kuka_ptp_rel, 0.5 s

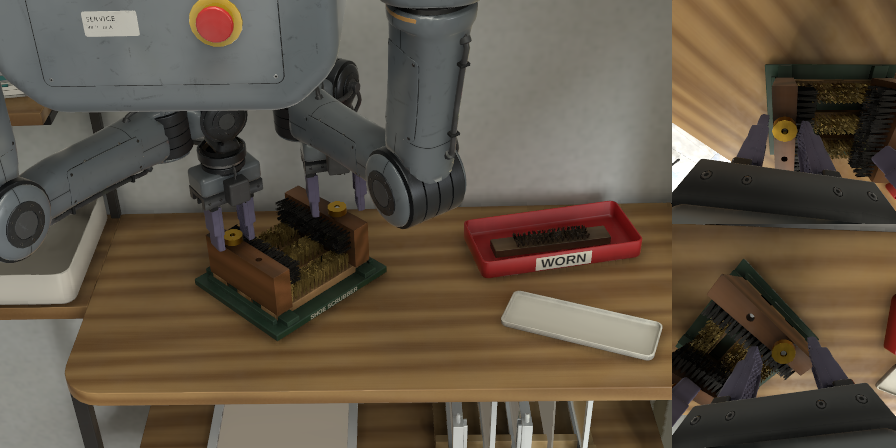R joints 3 0 -35 88 63 -92 137, 388 -106 118, 0 0 -100, 24 -97 0, 60. L joints -8 3 -29 99 -30 -92 -84, 308 45 115, -1 0 -100, 60 -80 0, 39. Torso joints 605. Base. Camera -925 -237 985, 82 8 -57, 7 -100 -5

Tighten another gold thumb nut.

R: PTP_REL {A1 -1.74, A2 3.47, A3 0.94, A4 6.69, A5 -18.00, A6 -3.89, A7 -26.08}
L: PTP_REL {A1 0.07, A2 2.18, A3 -6.51, A4 1.02, A5 25.36, A6 0.16, A7 38.45}
